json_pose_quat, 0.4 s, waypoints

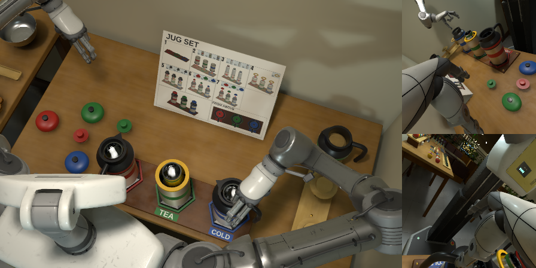R 347 -246 272, -28 12 -95, -88 36 30, 94, tips 10 -3 134, 25 107 136, 7 107 135, -11 43 71. L 596 435 307, 1 0 -100, 26 97 0, 104, tips 9 10 133, 25 -113 135, 7 -113 135, -11 -44 71. Base. Camera -18 -285 1528, 38 18 -91, 42 -91 0
{"right": {"position": [0.347, -0.246, 0.272], "rotation": [0.084, 0.552, -0.820, -0.128], "gripper": 0.094, "thumb": [0.010, -0.003, 0.134], "index": [0.025, 0.107, 0.136], "middle": [0.007, 0.107, 0.135], "ring": [-0.011, 0.043, 0.071]}, "left": {"position": [0.596, 0.435, 0.307], "rotation": [0.003, 0.129, 0.992, -0.002], "gripper": 0.104, "thumb": [0.009, 0.010, 0.133], "index": [0.025, -0.113, 0.135], "middle": [0.007, -0.113, 0.135], "ring": [-0.011, -0.044, 0.071]}, "base": [0.000, 0.000, 0.000]}

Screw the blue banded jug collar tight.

{"right": {"position": [0.379, -0.206, 0.266], "rotation": [0.025, 0.625, -0.780, -0.032], "gripper": 0.095, "thumb": [0.010, -0.005, 0.134]}, "left": {"position": [0.596, 0.436, 0.306], "thumb": [0.009, 0.010, 0.132]}}
